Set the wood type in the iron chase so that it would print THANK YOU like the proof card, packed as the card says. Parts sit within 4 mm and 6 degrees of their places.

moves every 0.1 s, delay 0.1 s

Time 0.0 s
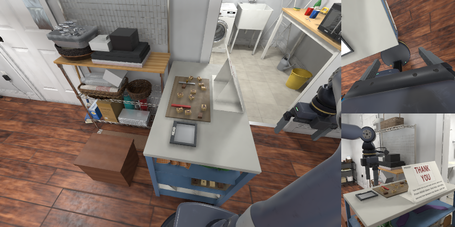C547 R613611324500600499597500474110e558529263 E515547

hold
B500497502
B499489509
R501500499 B497477518
B496466526
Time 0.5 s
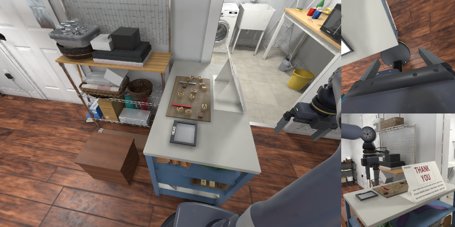C547 R613611324500600499597500474110e559529263 E515547

B496457533
B495449540
B495442546
B495438549
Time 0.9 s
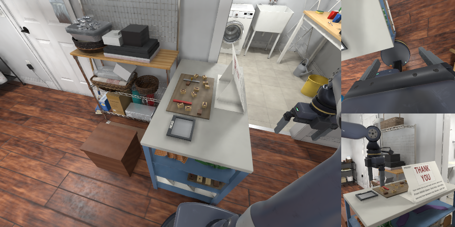C547 R613611324500600499597500474110e558529263 E515547

B495434552
B495434552
B495437550
B495439549
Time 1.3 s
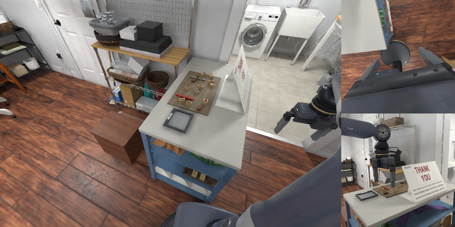C547 R613611324500600499597500474110e558529263 E515547

B495445543
B495453537
B496461531
B497472522
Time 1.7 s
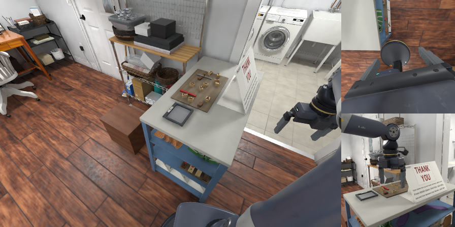C547 R612611324500600499597500474110e558529264 E515547

B498483513
B499492506
B501493506
B504485512
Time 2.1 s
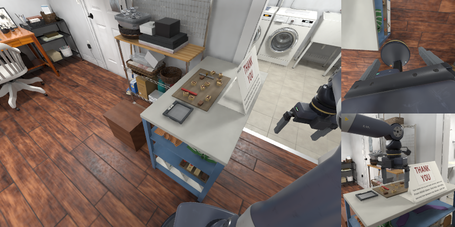C547 R613611324500600499597500474110e558529263 E515547

B507473521
B509463529
B511455536
B513448542
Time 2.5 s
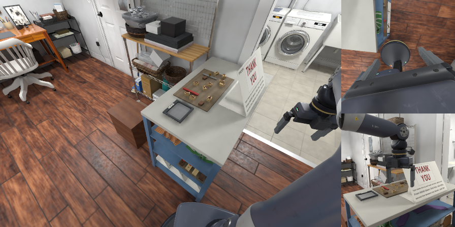C547 R613611324500600499597500474110e559529263 E515547

B515443546
B516439549
B517437551
B517437551
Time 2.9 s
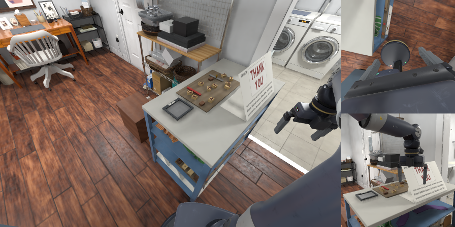C547 R613611324500600499597500474110e558529264 E515547

B517438550
B516441548
B514447543
B511454538
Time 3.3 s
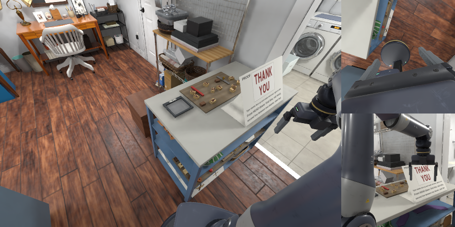C547 R612611324500600499597500474110e558529263 E515547

B509462530
B507471523
B504482515
B502492507
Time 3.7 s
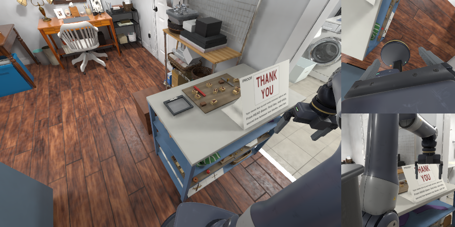C547 R612611324499600499597500474110e557529263 E515547

B504494505
B510488511
B518479520
B525470529
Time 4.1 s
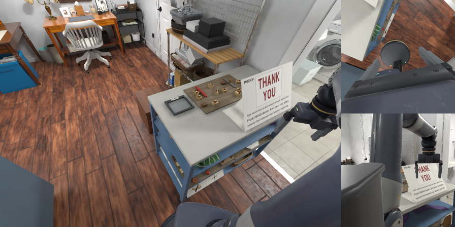C547 R613611324500600499597500474110e559529264 E515547

B530463536
B536458542
B539455545
B542451548
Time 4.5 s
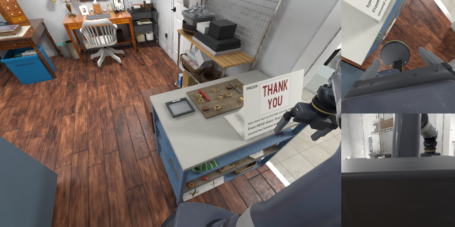C547 R613611324500600499597500474110e558529263 E515547

B542451549
B543451550
B541452547
B537457542
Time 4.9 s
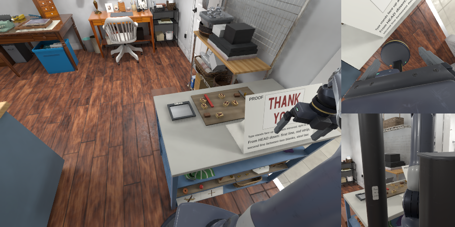C547 R612611324500600499597500474110e558529263 E515547

B532462538
B526470530
B519477523
B512485515
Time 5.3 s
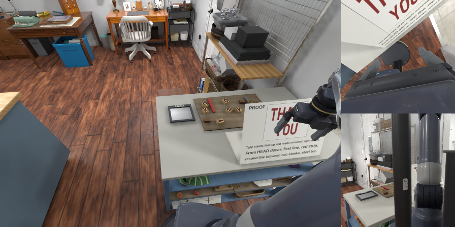C547 R612611324500600499597500474110e558529263 E515547

B505494506
hold
hold
hold
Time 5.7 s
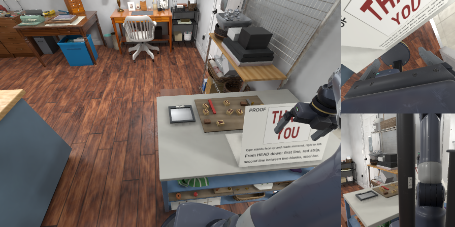C547 R613611324500600499597500474110e558529263 E515547

hold
E491500
E468500
E437500
E414500
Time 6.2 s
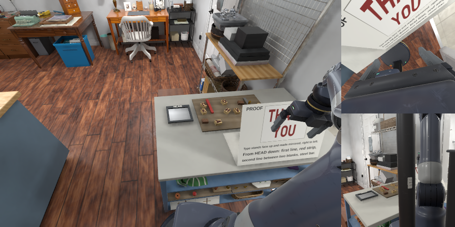C547 R605611332500600499598500481110e555529267 E510547

E410500
E429500
hold
hold
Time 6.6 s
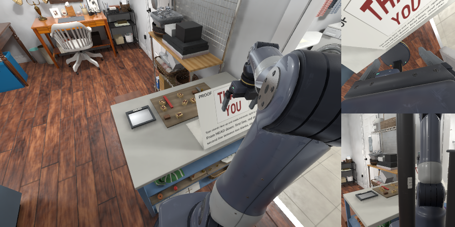C547 R561611363500600499598500518110e538529285 E489547

hold
hold
hold
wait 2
R491499497496488502460
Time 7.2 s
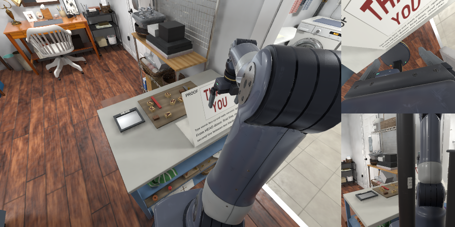C547 R558611364500600499598500520110e537529286 E488547

R482497493491475504460
R475496491487466505460
R472496489484460504460
R471496488482457501460
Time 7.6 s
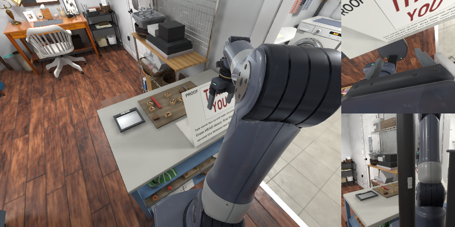C547 R550610361498599484582511556083e535530291 E488547

R471495489481456497466
R472494491482457494500
R472493494483457492500
R471493498486457489500
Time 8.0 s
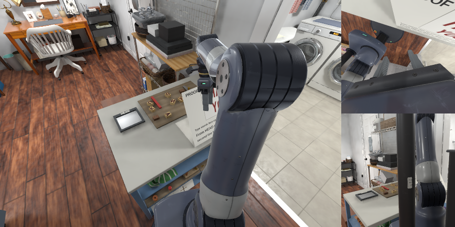C547 R537607357521590462533530590047e528532298 E488547

R469492504488457486500
R465491514491459484500
R460490524494460483500
R460490533498466485500
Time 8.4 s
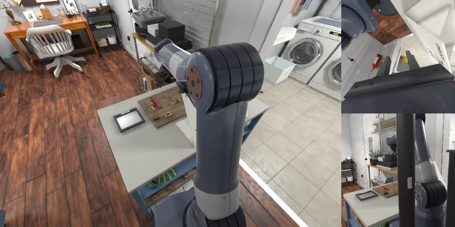C547 R523604362562575475482544588044e515535301 E488547

R464492537500472488500
R476498534501479491500
R490504526502485494500
R498504515502492497500
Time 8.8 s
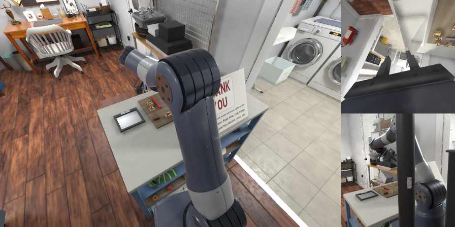C547 R509602376578562502458550576044e506540306 E488547

hold
hold
hold
hold
hold
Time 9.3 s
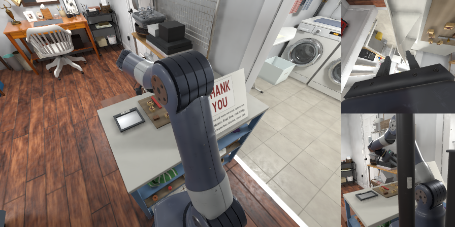C547 R509602379579561506456550574044e506540306 E488547

R503499499
hold
R502499499
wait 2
R510507501500499500500
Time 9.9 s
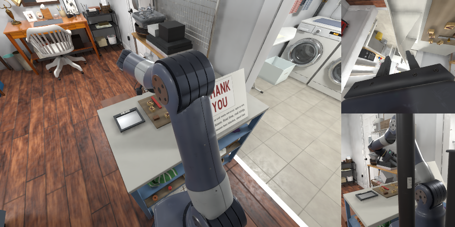C547 R509602379579561506456550574044e506540306 E488547

R519514503
R524517503
R524517502
R522516501
